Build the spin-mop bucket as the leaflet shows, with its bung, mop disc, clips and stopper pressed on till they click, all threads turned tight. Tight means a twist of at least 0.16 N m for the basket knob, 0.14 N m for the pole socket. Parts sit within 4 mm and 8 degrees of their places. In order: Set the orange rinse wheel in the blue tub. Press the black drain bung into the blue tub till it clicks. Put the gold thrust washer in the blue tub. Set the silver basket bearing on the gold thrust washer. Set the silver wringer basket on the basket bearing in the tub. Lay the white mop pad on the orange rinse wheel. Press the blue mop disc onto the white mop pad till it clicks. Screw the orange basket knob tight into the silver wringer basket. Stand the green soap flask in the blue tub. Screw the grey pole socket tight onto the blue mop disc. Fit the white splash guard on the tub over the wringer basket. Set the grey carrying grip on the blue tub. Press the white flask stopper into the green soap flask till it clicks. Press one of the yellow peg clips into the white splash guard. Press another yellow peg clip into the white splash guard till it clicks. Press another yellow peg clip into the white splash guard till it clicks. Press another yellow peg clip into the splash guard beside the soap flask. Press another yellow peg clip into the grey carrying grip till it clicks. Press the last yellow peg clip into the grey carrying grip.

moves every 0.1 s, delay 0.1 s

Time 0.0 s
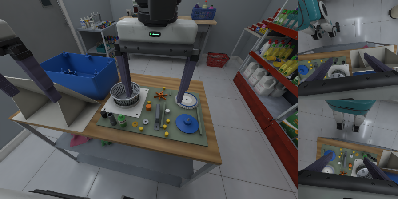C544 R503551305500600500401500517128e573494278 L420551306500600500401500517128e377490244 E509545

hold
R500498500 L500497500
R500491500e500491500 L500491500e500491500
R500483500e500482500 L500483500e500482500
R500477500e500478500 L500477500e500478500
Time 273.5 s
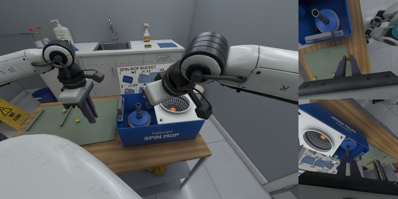C540 R501570326470582549415500447012e586518254 L447586324500600500508500400017e381535298 E534540

L547482504
L549489505
L551496505
Re500500500 L552500504e547499536
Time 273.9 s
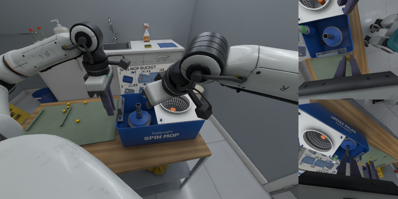C540 R501570326470582549415500447012e586518254 L471579326500600500508500400017e400536320 E534540

L552501504
L553501505
L553503505e548493520
L552503504e547489515
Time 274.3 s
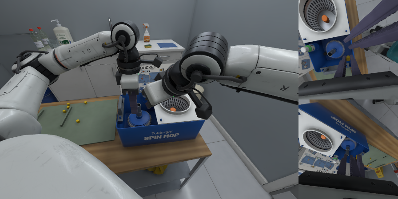C540 R501570326470582549415500447012e586518254 L491580328499600499508499400017e423535332 E534540

L554502504e546487511
L562500503e551487509
R500500500500500500500 L500500500500500500500e500500500
R491500499500498501503 L490499498500499501500
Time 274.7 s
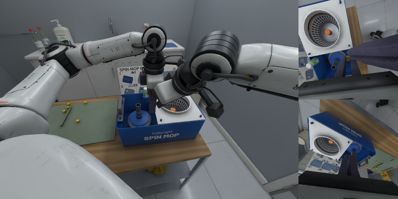C540 R513571327478584549412505453008e589516252 L505581330501600499505499400017e432532334 E534540

R487501499
hold
L502500500
hold
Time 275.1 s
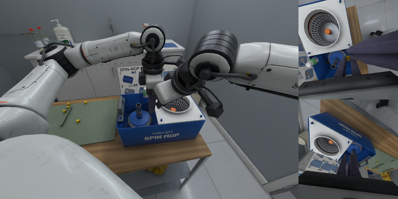C540 R511571327478584549412505452012e589517252 L503581330499600499506499400017e431532334 E534540

R500499498
R504498495 L500500500
R513496488
R523495481
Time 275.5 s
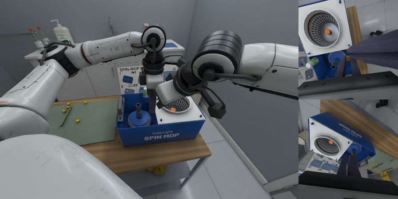C540 R513571325477584549413504452008e592517250 L503581330499600499506499400017e431532334 E534540

R531495474498504500500
R537495468495509501500
R540496465492513501500
R541498465491515501500
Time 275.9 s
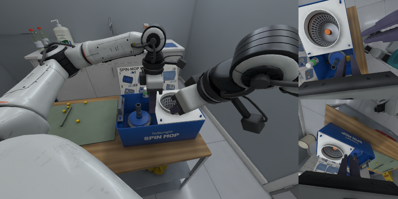C540 R529568311482587546407501463008e604515238 L503581330499600499506499400017e431532334 E534540

R542500464490515501500
R542500463490515501500
R542500463490515500500
R542499463490516500500
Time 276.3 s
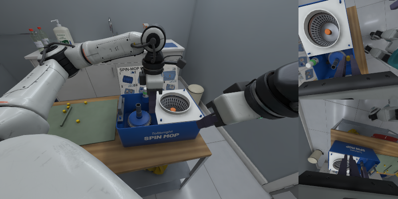C540 R545568297489591539402496482008e613514224 L503581330499600499506499400017e431532334 E534540

R542499464490516501500e515499465
R542499463490515501500e513500464
R542499462489515501500e511501464
R542499463490516501500e508502465
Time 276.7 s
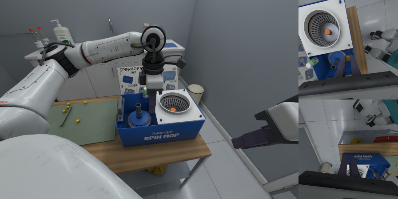C540 R564567281495596527400493506008e619515207 L503581330499600499506499400017e431532334 E534540

R541499463490516500500e508505465
R541499463490515500500e506506466
R540498463490515501500e504506467
R540498464490515501500e502506469
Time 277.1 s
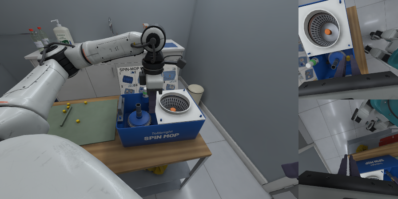C540 R582567264498599514405494530008e622518191 L503581330499600499506499400017e431532334 E534540

R536499468491513500500
R529499473493511500500
R521499481495508500500
R513500488496505500500
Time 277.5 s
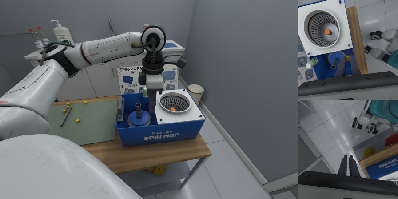C540 R596566251498600503412497548008e622521181 L503581330499600499506499400017e431532334 E534540

R507500494
hold
hold
R500500500 L500499500
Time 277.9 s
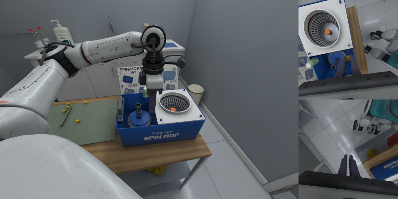C540 R599566249498600501414498550008e622521180 L503581330499600499506499400017e431532334 E534540

L501495500
R500500500500501500500 L505491500e504490500
L515491501e515488502
L526493502e525489503
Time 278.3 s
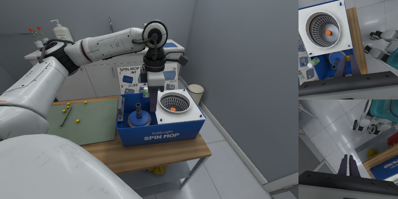C540 R599566249499600501414498551008e622521180 L506578330499600499506499400017e434529334 E534540

L537499502
L545503503
L549505503501499499500
L551506504
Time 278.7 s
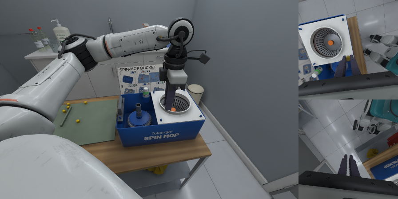C540 R599566249499600501414498551008e622521180 L525579331499600499507499400017e452527335 E534540

L551506504
L550506504
L548506503
L544506503501499499500
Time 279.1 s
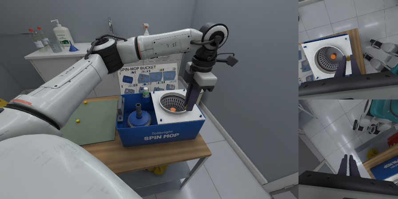C540 R599566249499600501414498551008e622521180 L547581333499600499507499400017e474527330 E534540

L536505503
L527504502
L518502502
L511501501
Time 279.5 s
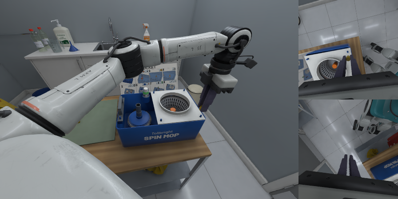C540 R599566249499600501414498551008e622521180 L560583334499600500508500400017e486527325 E534540

L505500501
hold
L500500500
hold
hold
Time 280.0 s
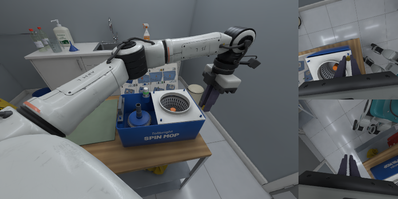C540 R599566249499600501414498551008e622521180 L561583334500600500508500400017e488527324 E534540

L500505500
L500510500
L500516501
L500519501500500499500
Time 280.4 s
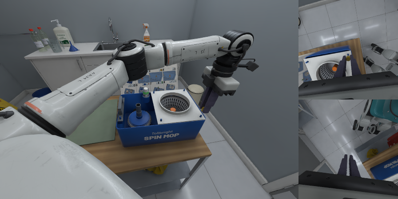C540 R599566249498600501414498551008e622521180 L561588334500600500508500400017e487529324 E534540

L499519500
L500515500
L500513500
L500513500
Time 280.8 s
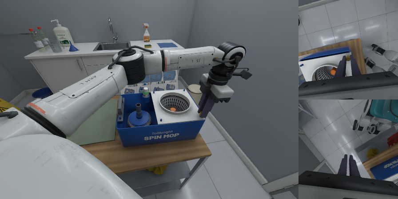C540 R599566249498600501414498551008e622521180 L561595334500600500508500400017e486533325 E534540

L500513500
L500516500
L500520500
L499522500
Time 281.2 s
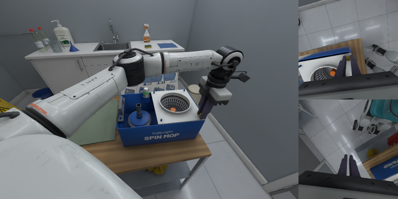C540 R599566249499600501414498551008e623521181 L562596334501600501508501400017e487534326 E534540

L499523500
L499520500
L499513500
L499507500
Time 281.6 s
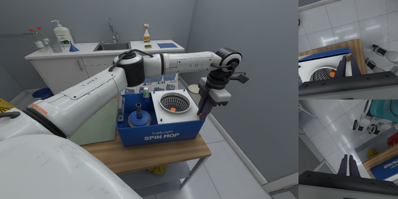C540 R599566249499600501414498551008e623521180 L561596334501600500508500400017e486534326 E534540

L499502500
L499497500500500501500
L499496500
hold
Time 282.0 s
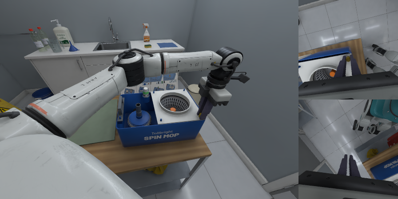C540 R599566249498600501414498551008e622521180 L561596334501600500508500400017e486534325 E534540

hold
L500499500500500500500
hold
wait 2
L500500500
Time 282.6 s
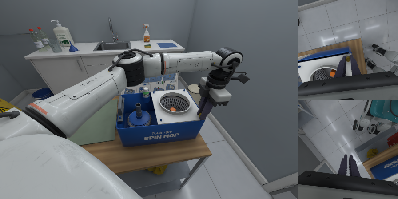C540 R599566249499600501414498551008e622521180 L561596334501600500508500400017e486534326 E534540

hold
hold
hold
L500500500500500500515
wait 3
L500499500
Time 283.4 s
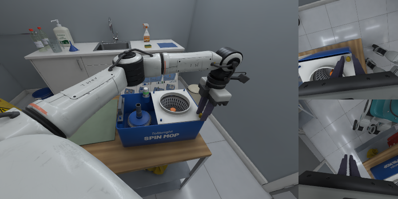C540 R599566249498600501414498551008e622521180 L561596334501600500508500400032e486534326 E534540

L499492500
L497484500500500501500
L492479501500499501500
L486478502
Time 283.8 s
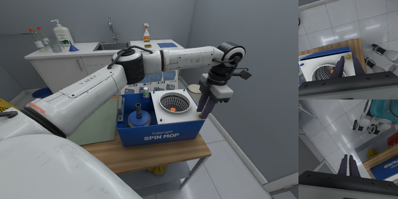C540 R599566249498600501414498551008e622521180 L560590334500600500509500400032e485531326 E534540

L476482504500498500500
L467488505500497500500
L458493506499496500500
L452496507499496500500
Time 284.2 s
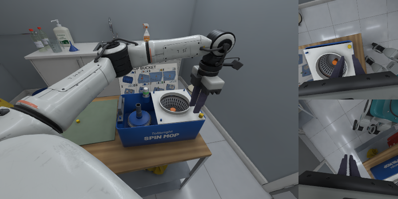C540 R599566249498600501414498551008e622521180 L545584336501600501513500401032e471528332 E534540

L449497507500496501500
L448497507500496501500
L448496507499495501500
L448496507499495501500
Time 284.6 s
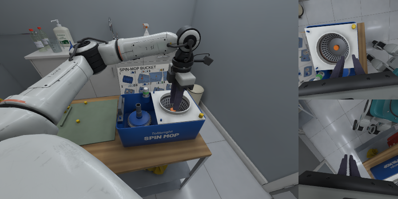C540 R599566249498600501414498551008e622521180 L523583339501600501520501402032e448529335 E534540

L448496507499496501500
L448496507500496501500
L448497508500495501500
L448497508499495501500
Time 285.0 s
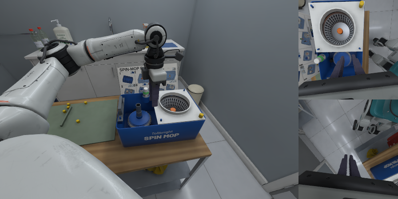C540 R599566249498600501414498551008e622521180 L499581343501600501526501404032e426531333 E534540

L448496507499496501500
L448497507500496501500
L448497507500495500500
L448498507500495500500
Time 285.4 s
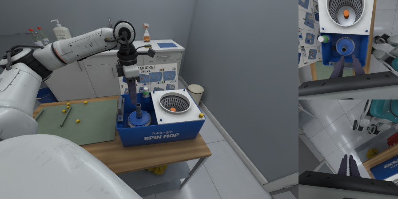C540 R599566249498600501414498551008e622521180 L476580346501600500533500406032e406533324 E534540

L450500507500496501500
L451503508500496501500
L453510507500496501500
L454517506500496501500
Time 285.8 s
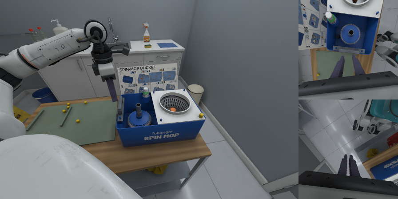C540 R599566249498600501414498551008e622521180 L454581349501600501539500408032e392535312 E534540

L456523506500496501500
L457528506500496500500
L458530506500496500500
Re500500501 L458530506500496501500e485504476
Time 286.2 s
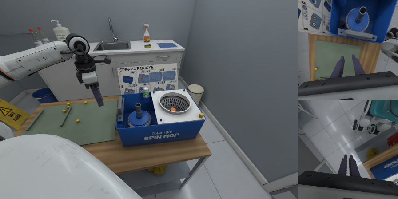C540 R599566249498600501414498551008e622521180 L435593352501600500545500411032e382536299 E534540

L458530506500497501500
L458530507500497500500
L457531506500496500500
L458530506501496500500
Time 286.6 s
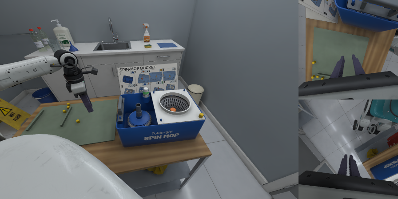C540 R599566249498600501414498551008e622521180 L416607355500600499550499413032e377537290 E534540

L458530506501496500500
L459529506500496501500e496502493
L461528506500497501500e497502496
L465526506501497500500e498501499
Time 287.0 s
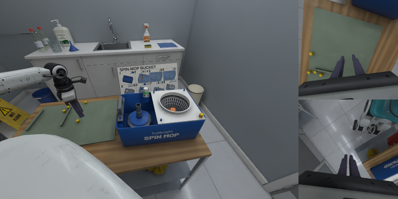C540 R599566249498600501414498551008e622521180 L397620357500600500554500416032e376537287 E534540

L471523504e499500501
L479519503500498501500e501500503
L488513502e501500504
L495508501e500500502
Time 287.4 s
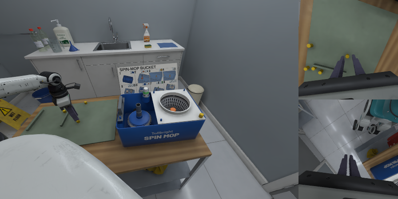C540 R599566249498600501414498551008e622521180 L388629359500600500557500418032e376537288 E534540

L499504500e500500501
Le500500500
L500500500
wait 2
L500503500
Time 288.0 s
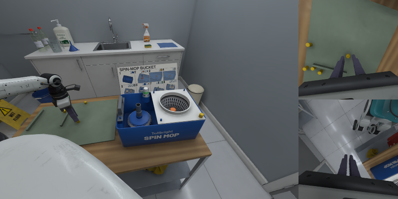C540 R599566249499600501414498551008e622521180 L387630359500600500557500418032e376537289 E534540

L499507500
L499513500
L500516501
L500513500
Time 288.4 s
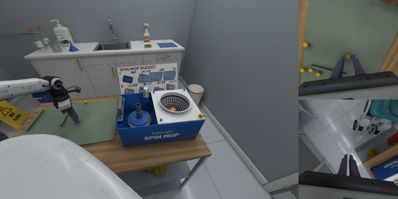C540 R599566249499600501414498551008e622521180 L387635359500600500557500418032e377537291 E534540

L500508500
L500504500
hold
hold
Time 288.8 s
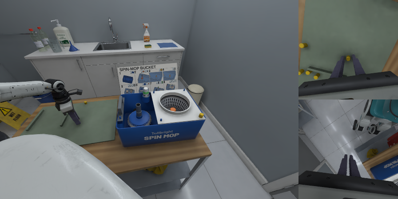C540 R599566249499600501414498551008e622521180 L387637359500600500557500418032e377537292 E534540

L500500500501500499476
hold
L500500500500500500500
hold
hold
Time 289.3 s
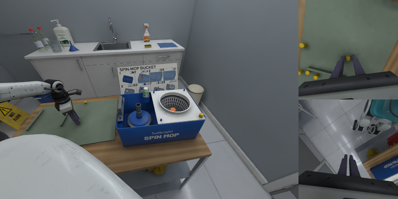C540 R599566249499600501414498551008e622521180 L387637359500600500557500418021e377537291 E534540

hold
L500499500
L500495500
L500488500
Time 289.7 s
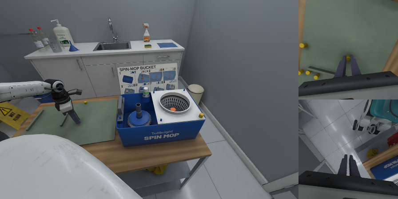C540 R599566249499600501414498551008e622521180 L387636359500600500557500418017e377537291 E534540

L500476500
L500466500e494500488
L500457499e495502488
L500450500e495500490
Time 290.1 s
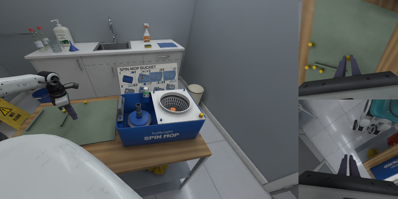C540 R599566249499600501414498551008e622521180 L387622359500600501557501418017e375537286 E534540

L500448500e497500495
L500448500
L500448500
L500449500
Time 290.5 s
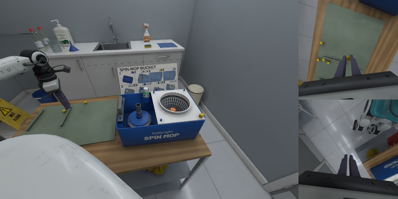C540 R599566249499600501414498551008e622521180 L387595359500600501557501418017e374537284 E534540

L500454500
L501462500
L501474500
L500485500
